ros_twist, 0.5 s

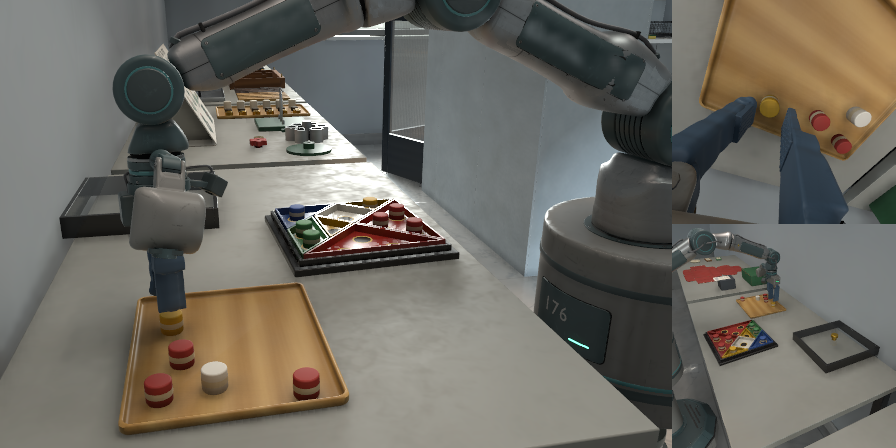R 757 -54 57, 1 9 -100, 0 100 9, 35. Base. Camera 854 653 394, -38 -86 -33, -91 41 0

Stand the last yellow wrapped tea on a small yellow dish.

twist: {linear: {x: -0.001, y: -0.004, z: -0.023}, angular: {x: 0.00, y: 0.00, z: 0.00}}
gripper: {position: 0.035}
cmd_vel: {linear: {x: 0.000, y: 0.000}, angular: {z: 0.000}}
